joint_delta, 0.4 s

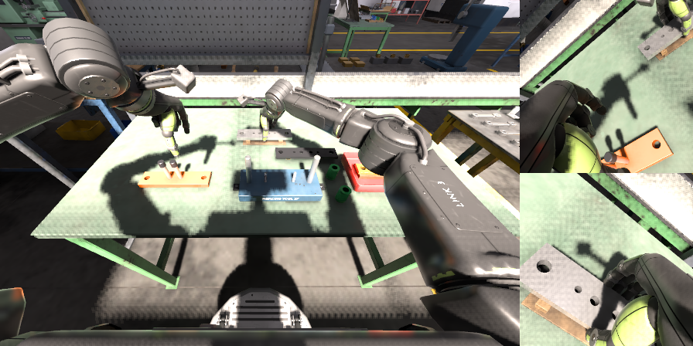R joints 89 9 -89 54 66 -61 48, 678 -14 30, -2 8 -100, 100 8 -1, 51, tips 16 18 124, 21 84 125, 4 84 125, -13 83 121, -27 85 110. L joints 106 55 -79 122 76 -91 66, 449 195 173, 0 0 -100, -100 -1 0, 49, tips 15 -3 124, 15 -91 125, 6 -44 74, -10 -40 66, -21 -39 60. Torso joints 319. Base. Head 0 48. Camera 102 2 436, 67 0 -74, 0 -100 0

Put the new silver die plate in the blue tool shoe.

R520503513507508476496486t504547481i499472495m501483497r500493499l499503499 L501501501504501499502500t500500500i500500500m500500499r500500500l500500500 B500500500 E500499
